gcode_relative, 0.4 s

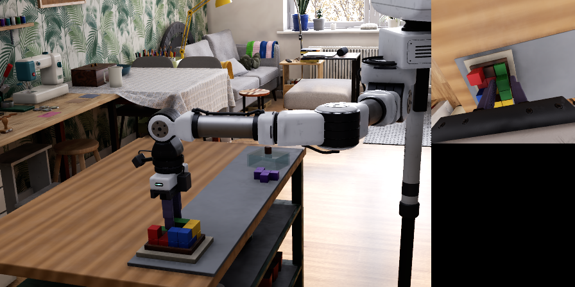R 788 237 937, -1 0 -100, -34 -94 1, 30. Base. Camera 687 1490 1466, 0 -96 -27, -100 2 -4

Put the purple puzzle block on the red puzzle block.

G91 G1 X-21.5 Y-36.0 Z32.6 A0.0 B-0.1 C-12.1 S30.4
